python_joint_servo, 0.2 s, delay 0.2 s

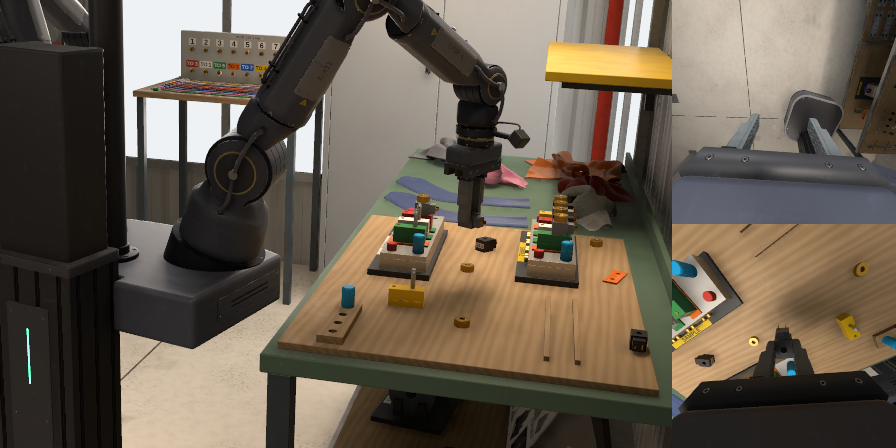R joints 76 12 41 102 -28 59 78, 321 -491 145, 0 0 -100, -98 22 0, 23. L joints 26 2 7 115 -23 58 3, 336 359 168, 0 1 -100, 18 -98 -1, 70. Torso joints 540. Base. Camera -1214 -973 562, 87 42 -27, 44 -90 4
right.servo_j([1.331, 0.207, 0.708, 1.783, -0.483, 1.032, 1.357])
right.gripper.move(0.023)
left.servo_j([0.456, 0.041, 0.129, 2.006, -0.410, 1.015, 0.057])
left.gripper.move(0.070)
torso.move(0.540)
base.move(0.000, 0.000, 0.000)

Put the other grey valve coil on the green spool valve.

right.servo_j([1.169, 0.196, 0.864, 1.847, -0.539, 1.109, 1.344])
right.gripper.move(0.019)
left.servo_j([0.457, 0.042, 0.129, 2.006, -0.409, 1.013, 0.057])
